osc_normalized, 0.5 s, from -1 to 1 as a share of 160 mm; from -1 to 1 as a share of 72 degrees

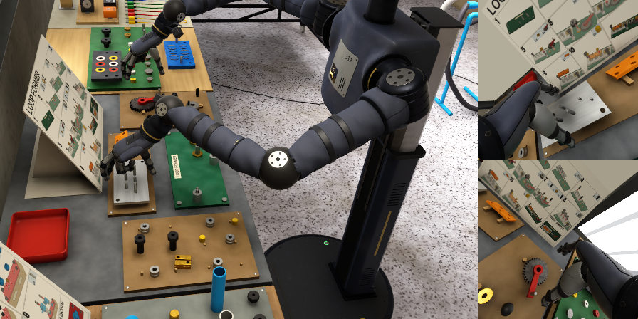R 620 -367 112, 0 0 -100, 99 16 0, 96, tips 15 -11 123, 24 103 125, 6 105 125, -10 40 66, -21 39 59. L 686 57 48, 0 0 -100, -100 1 0, 96, tips 15 12 123, 24 -104 125, 6 -106 125, -10 -40 66, -21 -39 60. Base. Camera 685 1109 890, -21 -77 -60, -97 21 8

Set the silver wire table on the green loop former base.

[0.000, 0.000, 0.000, 0.000, 0.000, 0.000, -0.11, 0.001, 0.125, 0.003, -0.001, -0.120, 0.002, 0.000, -0.120, 0.000, 0.000, 0.000, 0.000, 0.000, 0.000, 0.000, 0.003, -0.001, -0.136, -0.006, 0.000, 0.007, -1.00, 0.000, 0.000, 0.000, 0.000, 0.000, 0.000, 0.000, 0.000, 0.000, 0.000, 0.000, 0.000, 0.000, 0.000, 0.000, 0.000, 0.000, 0.000]
